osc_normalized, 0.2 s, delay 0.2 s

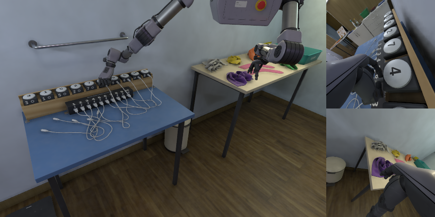R 189 -250 205, 0 0 -100, 100 0 0, 96, tips 15 -12 123, 26 105 124, 5 106 125, -16 106 122, -40 102 103. L 123 750 101, 4 -5 -100, 88 -47 6, 0, tips 10 -37 107, 22 -56 110, 5 -45 63, -12 -43 56, -28 -40 51. Base. Camera -1061 368 695, 84 -1 -54, 1 -100 4

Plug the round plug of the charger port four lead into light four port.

[0.000, 0.000, 0.000, 0.000, 0.000, 0.000, -1.00, 0.000, 0.000, 0.000, 0.000, 0.000, 0.000, 0.000, 0.000, 0.000, 0.000, 0.000, 0.000, 0.000, 0.000, 0.000, -0.035, -0.023, 0.039, 0.000, 0.000, 0.000, 0.91, 0.003, 0.035, 0.001, 0.004, -0.039, -0.003, 0.000, 0.003, 0.010, 0.000, 0.003, 0.010, 0.001, 0.003, 0.006, 0.000, 0.000, 0.000]
